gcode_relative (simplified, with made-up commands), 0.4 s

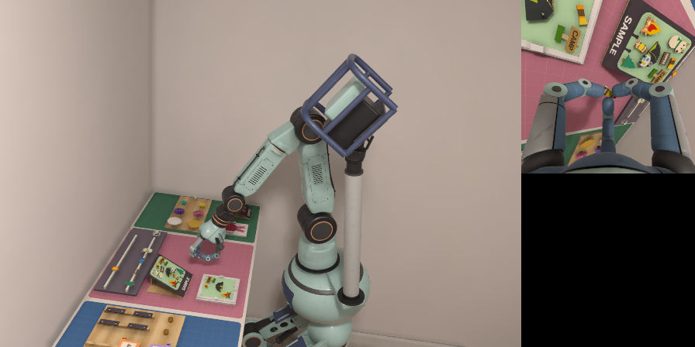R 378 1 76, 42 0 -91, 85 -35 40, 14, tips 0 -15 132, 13 8 133, -12 7 133. Base. Camera 495 1226 1004, -22 -88 -43, -98 19 11

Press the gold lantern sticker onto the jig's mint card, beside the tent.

G91 G1 X-53.5 Y56.7 Z-9.0 A1.7 B14.3 C-1.0 S0.0
